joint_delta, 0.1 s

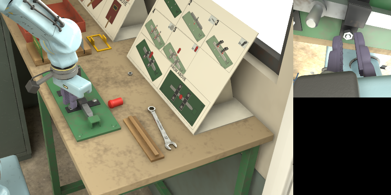R joints -44 8 -12 132 -9 47 -7, 339 186 955, 1 1 -100, 42 -91 0, 17. Torso joints 460. Camera 111 -741 1667, 36 72 -60, 90 -43 2

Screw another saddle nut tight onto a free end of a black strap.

R532494536507488497264500
